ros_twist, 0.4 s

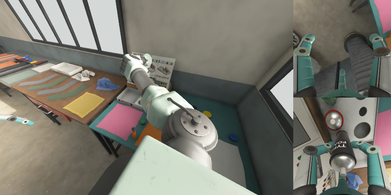R 426 -681 152, 0 0 -100, 62 79 0, 45, tips 0 -30 146, 28 16 146, -25 15 146. L 550 46 348, 0 0 -100, 0 -100 0, 142, tips 0 82 147, 71 -41 147, -71 -41 147. Base. Head -60 42. Camera 70 -76 664, 37 -64 -67, -87 -50 0

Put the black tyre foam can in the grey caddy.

right_twist: {linear: {x: 0.000, y: 0.000, z: -0.020}, angular: {x: 0.00, y: 0.00, z: 0.00}}
right_gripper: {position: 0.030}
right_thumb: {thumb_x: 0.000, thumb_y: 0.000, thumb_z: 0.000}
right_index: {index_x: 0.000, index_y: 0.000, index_z: 0.000}
right_middle: {middle_x: 0.000, middle_y: 0.000, middle_z: 0.000}
left_twist: {linear: {x: 0.000, y: 0.000, z: 0.000}, angular: {x: 0.00, y: 0.00, z: 0.00}}
left_gripper: {position: 0.142}
left_thumb: {thumb_x: 0.000, thumb_y: 0.000, thumb_z: 0.000}
left_index: {index_x: 0.000, index_y: 0.000, index_z: 0.000}
left_middle: {middle_x: 0.000, middle_y: 0.000, middle_z: 0.000}
cmd_vel: {linear: {x: 0.000, y: 0.000}, angular: {z: 0.000}}
head: {pan: 0.00, tilt: 0.00}
